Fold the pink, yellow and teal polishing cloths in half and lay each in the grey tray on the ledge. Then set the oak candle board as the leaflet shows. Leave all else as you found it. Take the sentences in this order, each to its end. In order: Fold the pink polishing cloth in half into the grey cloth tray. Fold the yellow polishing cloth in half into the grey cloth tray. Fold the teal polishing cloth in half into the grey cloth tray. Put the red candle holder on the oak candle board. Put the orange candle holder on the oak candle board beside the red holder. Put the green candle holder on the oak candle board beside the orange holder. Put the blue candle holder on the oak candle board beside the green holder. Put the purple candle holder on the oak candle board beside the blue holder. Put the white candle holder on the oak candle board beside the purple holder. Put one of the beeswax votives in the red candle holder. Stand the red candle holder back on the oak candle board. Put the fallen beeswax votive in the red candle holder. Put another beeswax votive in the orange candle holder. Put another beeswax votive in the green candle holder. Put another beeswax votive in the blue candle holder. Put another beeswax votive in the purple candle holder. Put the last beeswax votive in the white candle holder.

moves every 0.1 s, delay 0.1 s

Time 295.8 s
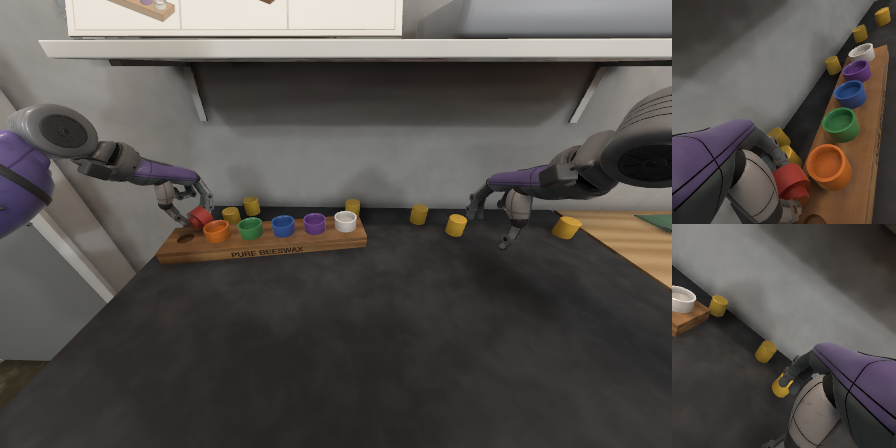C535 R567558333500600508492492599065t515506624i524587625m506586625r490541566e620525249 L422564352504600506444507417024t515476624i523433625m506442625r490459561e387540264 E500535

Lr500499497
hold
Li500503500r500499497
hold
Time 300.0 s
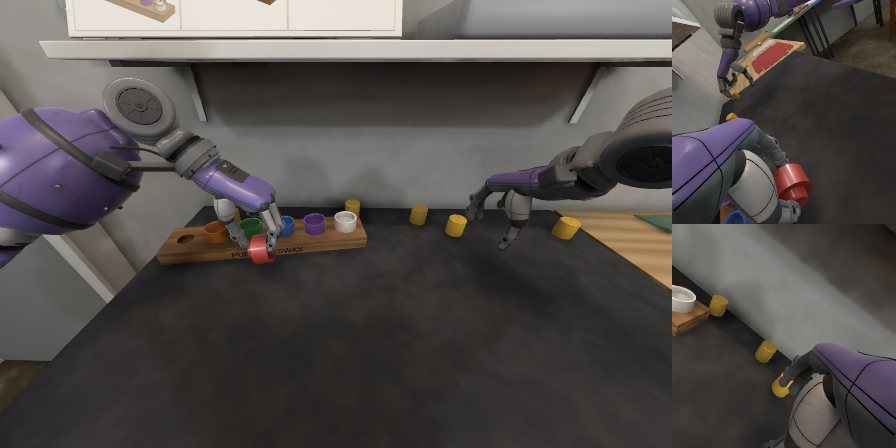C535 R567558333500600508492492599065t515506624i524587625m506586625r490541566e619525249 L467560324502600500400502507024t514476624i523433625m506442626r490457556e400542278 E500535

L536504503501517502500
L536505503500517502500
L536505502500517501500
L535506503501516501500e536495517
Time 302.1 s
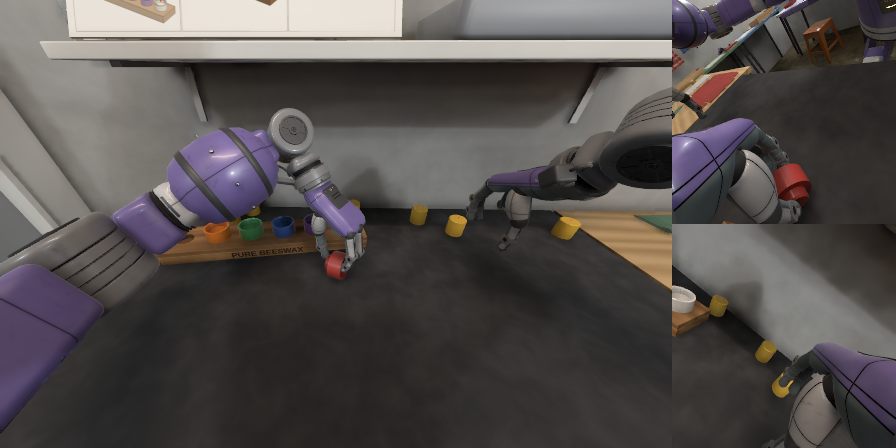C535 R567558333500600508492492599065t515506624i524587625m506586625r490541566e620525249 L499571326497600502415496552024t514476624i523433625m506442626r490457556e431544294 E500535

L500500500t500494499i500501500m500503499
Lt500500499i500501500m500501500
Lt500501500i500499500m500499500
Lt500501500i500498500m500498500
Lt500501500i500497500m500497500
Lt500502500i500497500m500497500
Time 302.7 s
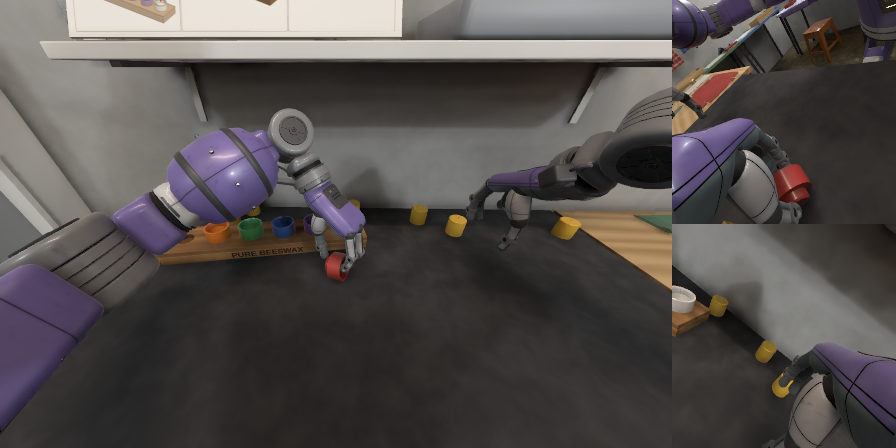C535 R567558333500600508492492599065t515506624i524587625m507586625r490541566e620525249 L499571326497600501415496552028t514478624i523431625m506440626r490457556e431544294 E500535

Lt500508500i500491500m500488499r500501504
Lt501512500i500486500m500481499r500501505
Lt501516500i500482500m500480500r500501506
Lt501513500i500486500m500481500r500501505
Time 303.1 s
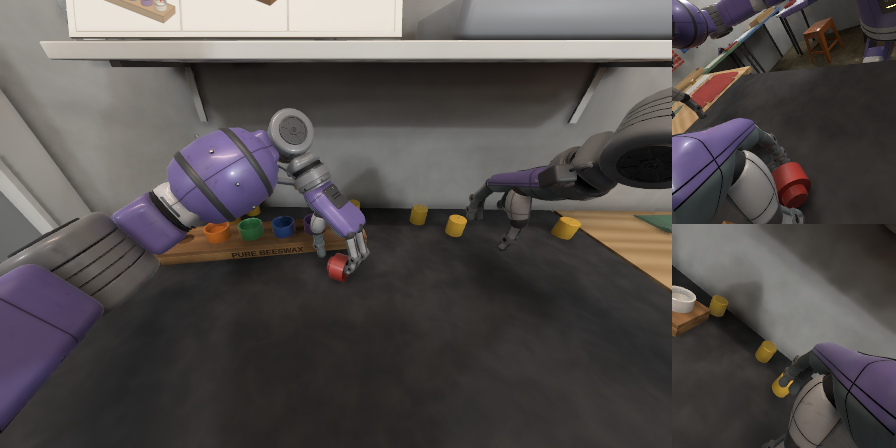C535 R567558333500600508492492599065t515506624i524587625m507586625r490541566e620525249 L499571326497600501415496552055t515490624i523417625m506422625r490458561e431544294 E500535

Lt500507500i500493500r500501505
Lt500502500i500499500
hold
hold
hold
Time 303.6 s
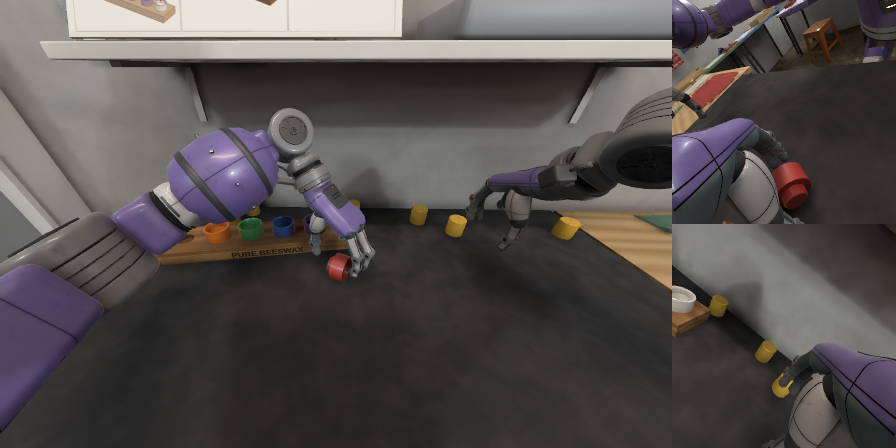C535 R567558333500600508492492599065t515506624i524587625m506586625r490541566e620525249 L499571326497600502415496552071t515496624i523410625m506410625r490459566e431544294 E500535

hold
L500494500
L500488500
L501481500501499500500
L501478499502496499500
L502484498504491499500
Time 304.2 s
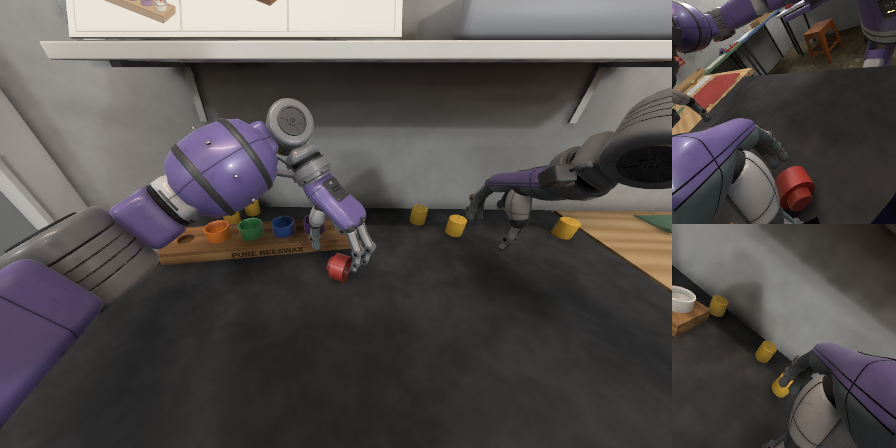C535 R567558333500600508492492599065t515506624i524587625m506586625r490541566e620525249 L499567326497600502415496552071t515496624i523410625m506410625r490459566e431541295 E500535

L502494497505487499500
L503498497506485498500
L503499497507484498500e480501493
L503499497507484498500
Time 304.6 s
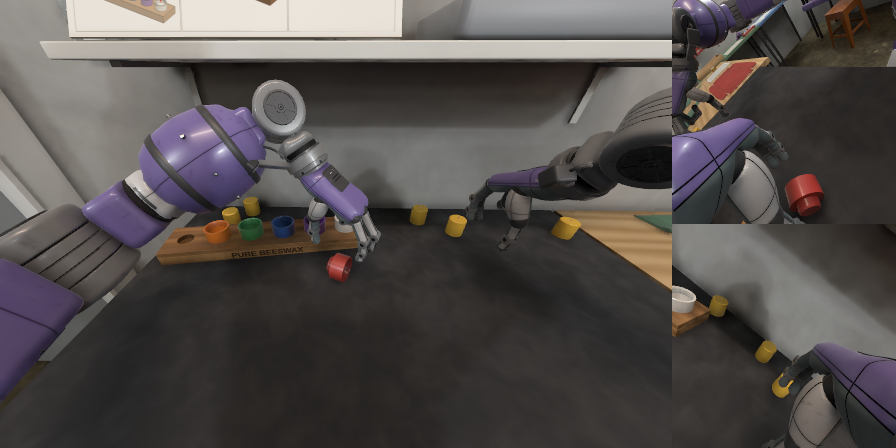C535 R567558333500600508492492599065t515506624i524587625m506586625r490541566e620525249 L500562326498599510406495533071t515496624i523410625m506410625r490459566e424541292 E500535

L503499497506485498500
L503500497506485498500
L503500497506485498500
L503499497507484499500
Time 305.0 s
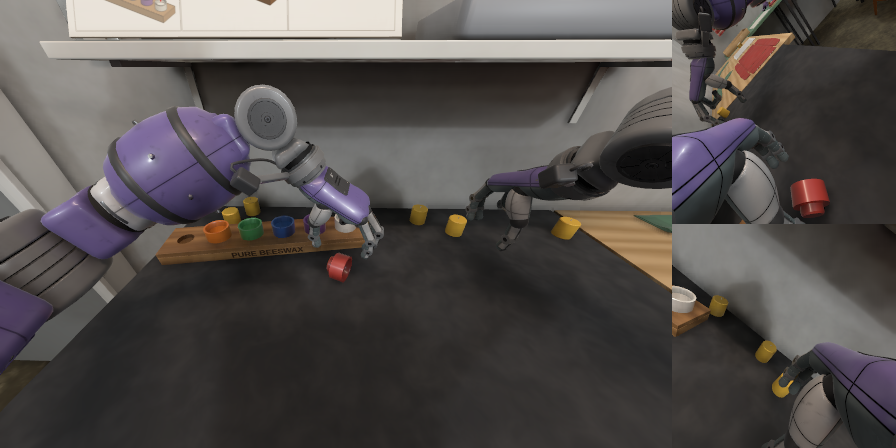C535 R567558333500600508492492599065t515506624i524587625m507586625r490541566e620525249 L501562325497598518401494513071t515496624i523410625m506410625r490459566e419541291 E500535

L503499497507484499500
L503499497507485499500
L504500497506485498500
L504500497506485498500
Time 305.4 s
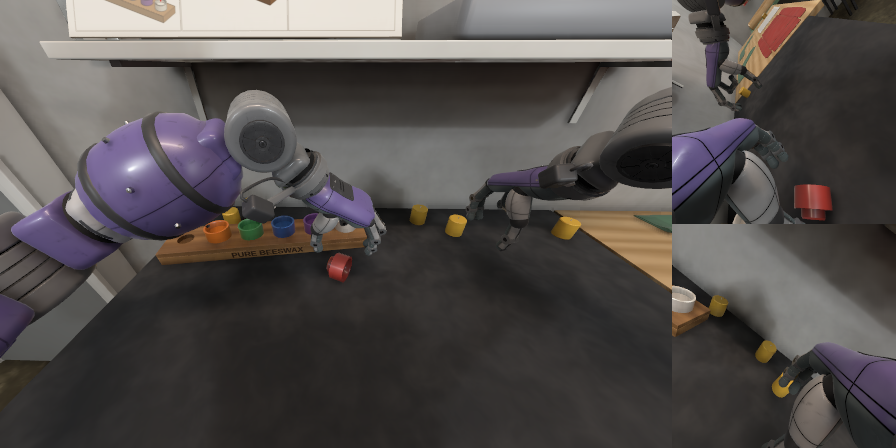C535 R567558333500600508492492599065t515506624i524587625m507586625r490541566e620525249 L502561324493596527401496490071t515496624i523410625m506410625r490459566e416541289 E500535

L504500498506485500500e500495501
L504501498506485502500
L504502498506484504500
L503503499506485504500
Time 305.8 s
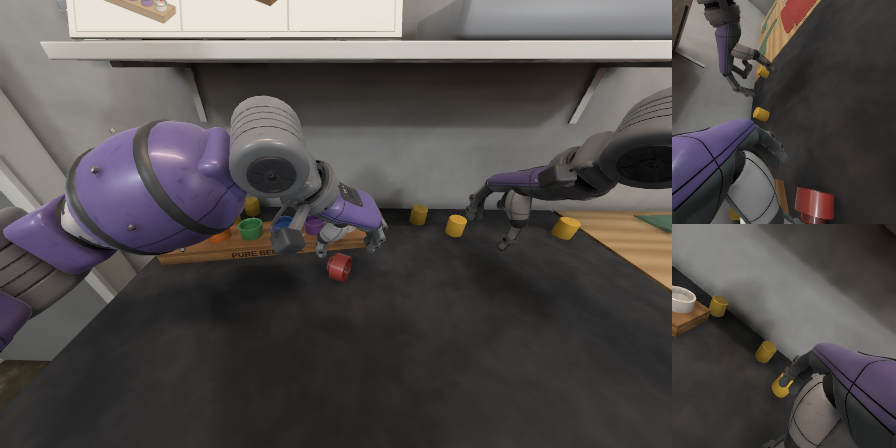C535 R567558333500600508492492599065t515506624i524587625m506586625r490541566e620525249 L504562323487593533406498467071t515496624i523410625m506410625r490459566e417539290 E500535

L503502499506485505500
L504502499506485505500
L504502499506485505500
L504503499506485505500
